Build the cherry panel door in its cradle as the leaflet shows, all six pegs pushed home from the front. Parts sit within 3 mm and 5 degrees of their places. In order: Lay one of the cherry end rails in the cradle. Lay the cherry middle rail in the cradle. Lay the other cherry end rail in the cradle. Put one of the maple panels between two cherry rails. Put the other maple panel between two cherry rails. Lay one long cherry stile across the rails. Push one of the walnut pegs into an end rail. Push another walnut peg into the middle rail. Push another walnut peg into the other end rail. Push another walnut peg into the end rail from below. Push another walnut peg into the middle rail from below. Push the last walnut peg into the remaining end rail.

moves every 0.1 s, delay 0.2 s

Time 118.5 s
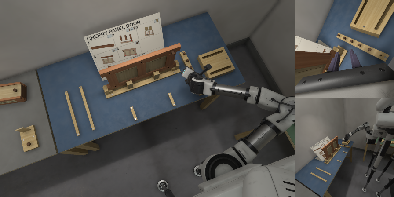C574 R560772368505581558580532449030e632695294

R520528492475520511500
R519526493475519511500
R517524493477518511500
R515521494479516510500
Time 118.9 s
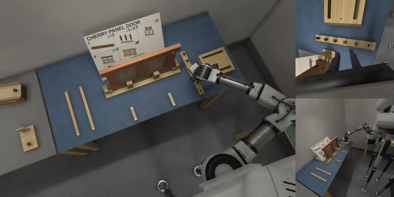C574 R568782365504595530560522423030e633699295

R512515495484512507500
R508510497490508504500
R504505499495504502500
hold
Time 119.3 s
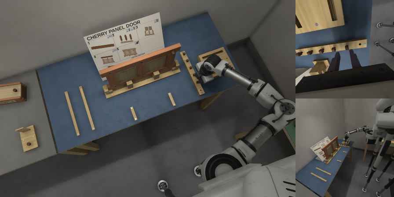C574 R574790363493600501539504408030e634709296

hold
hold
hold
hold
hold
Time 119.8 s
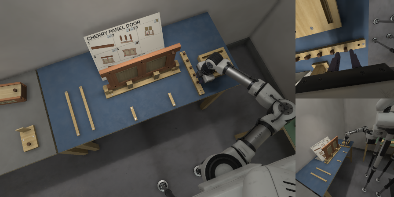C574 R575791363492600497535500406030e634710296

R501507498500500499500
R501515497e498503503
R500518498500501499500
R500516499
R500510499
hold
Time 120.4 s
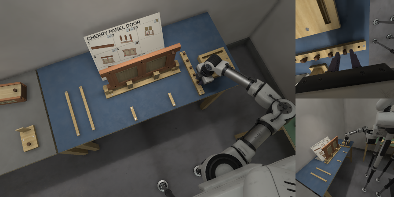C574 R575796362493600497535500406030e633711297

hold
R500500500500500500470
hold
hold
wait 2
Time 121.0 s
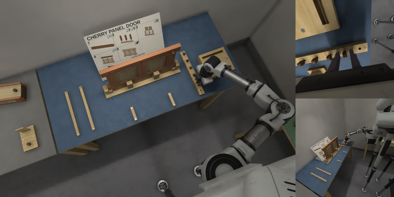C574 R575799362493600497534500406030e633713297

hold
hold
hold
hold
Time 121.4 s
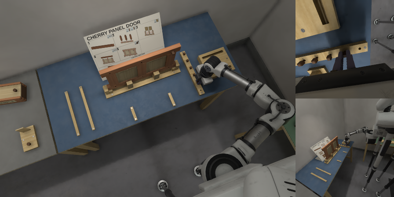C574 R575799362493600497534500406011e633713297

hold
R500490500
R499480500500499500500
R494468499504497498500
R487463498508493496500e500474497
R476465497515488493500e496467499
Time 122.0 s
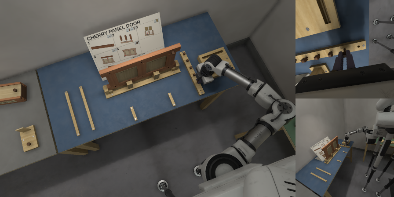C574 R575793362493600498535500406011e634711296

R467473496520483491500
R461478495524481489500
R460477495524480489500
R459476495524480490500
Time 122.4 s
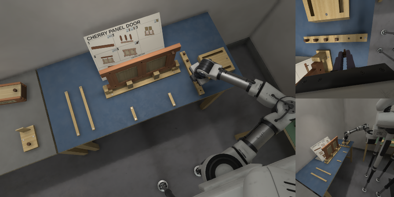C574 R562779360504597525556518419011e631697297

R460476495525480490500
R459476495525481489500
R458476494525481489500e476494521
R458475494524481489500e478503522
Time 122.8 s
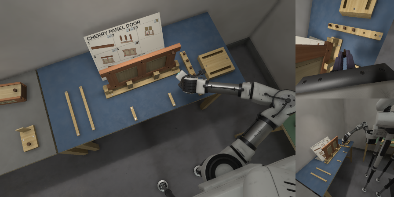C574 R546769358506582557579531448011e623689302

R458475493524480490500e474502521
R457474493525480489500
R456473492525480489500e467499521
R456473492525481489500e470507521
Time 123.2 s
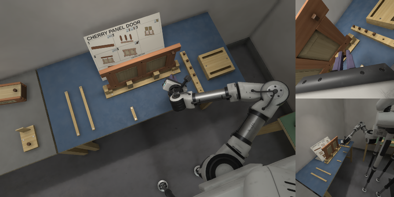C574 R528759356497557582594530483011e612688311

R456474492524481490500
R456474491524481490500e469501516
R456475492524481490500e474503513
R462479502519485492500e479500508
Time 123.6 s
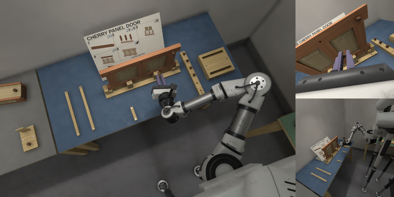C574 R510748352479528594597515518011e599689318

R470484513513490494500e489502505
R480489518507494497500e501510503
R489494517e503511501
R496498511e503505500
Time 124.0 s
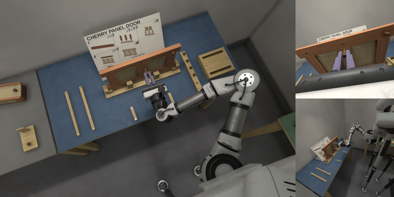C574 R497741354466512593594501534011e593690321

hold
hold
hold
hold
hold
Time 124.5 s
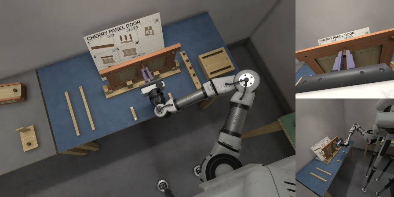C574 R496740358465511593594500535011e594693321

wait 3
R499500501
R499500503
R498500505
R498500505
R498500505
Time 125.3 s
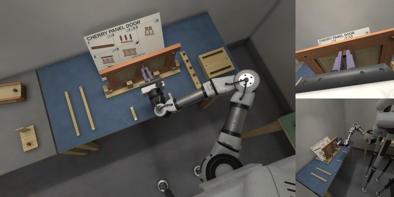C574 R495740359465511593594500535011e594693321

R498500505
R498500505
R498500505
R498500506
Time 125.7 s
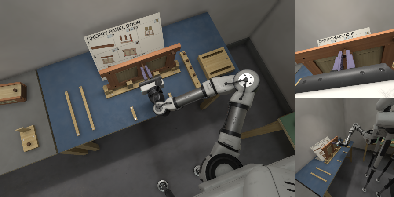C574 R494740361465511593594500535011e594693321

R498500506
R498500505
R498501505
R497501506
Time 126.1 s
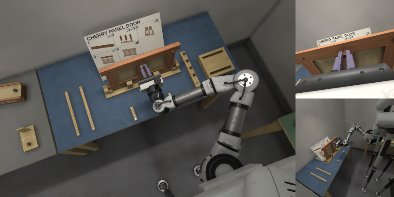C574 R494740363465511593594500535011e594693322

R498501506500500499500
R498500505
R498500505
R498501505
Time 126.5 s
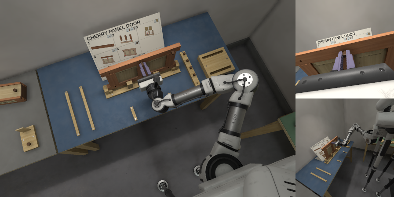C574 R493740366465511593594500535011e593693322

R498501505
R498501505
R498501505500501500500
R498501504
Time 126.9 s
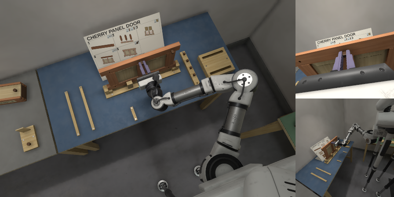C574 R492740367465511593594500535011e593693322

R499501503
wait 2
R500501500
R501501498
R501501497
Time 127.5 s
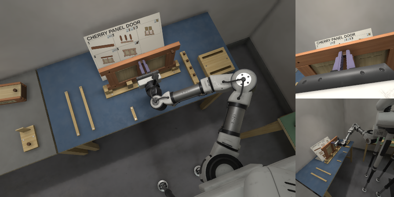C574 R492740368466511593594500535011e592694322

R501501497500500500515
hold
hold
hold
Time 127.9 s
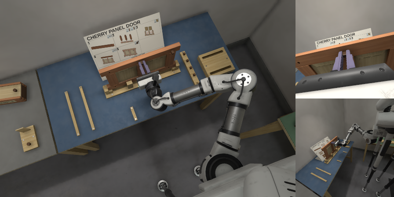C574 R492740367466511593594500534012e592694322

hold
hold
R504499491
R510501482499500500504
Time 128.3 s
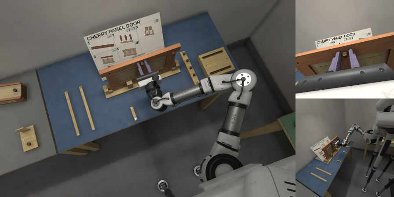C574 R492741367466511593594500535026e592694322

R524506479495504502500
R537513485489509505500
R549521497482514508500e533508486
R555526508478518510500
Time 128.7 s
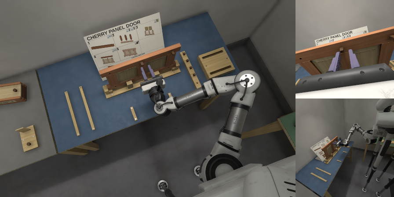C574 R501743360471517594596505529026e598695320

R557527514477519511500
R557528514476519511500
R557528514476519511500
R556527513476519511500
